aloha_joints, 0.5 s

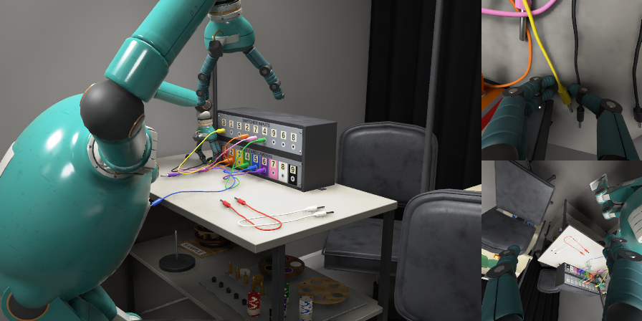R joints 108 128 -29 103 139 -115 -116, 280 -402 392, 25 25 -94, -83 55 -7, 126, tips 0 -75 146, 12 74 147, -12 74 147. L joints 119 104 -113 77 109 -65 -57, 480 613 18, 9 5 -100, -64 76 -2, 21, tips 0 20 146, 12 -18 147, -12 -19 146. Torso joints 366. Base. Camera -17 -1315 490, 30 92 -23, 95 -31 0
[2.077, 1.814, -1.979, 1.352, 1.904, -1.137, -0.992, 0.17, 0.000, 0.020, 0.146, 0.012, -0.018, 0.147, -0.012, -0.019, 0.146, 1.890, 2.237, -0.504, 1.791, 2.425, -2.014, -2.023, 1.00, 0.000, -0.075, 0.146, 0.012, 0.074, 0.147, -0.012, 0.074, 0.147, 0.366, 0.000, 0.000, 0.000]

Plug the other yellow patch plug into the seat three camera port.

[2.078, 1.815, -1.979, 1.354, 1.901, -1.137, -0.989, 0.08, 0.000, 0.014, 0.146, 0.012, -0.013, 0.147, -0.012, -0.014, 0.146, 1.890, 2.237, -0.503, 1.791, 2.425, -2.014, -2.023, 1.00, 0.000, -0.075, 0.146, 0.012, 0.074, 0.147, -0.012, 0.074, 0.147, 0.366, 0.000, 0.000, 0.000]
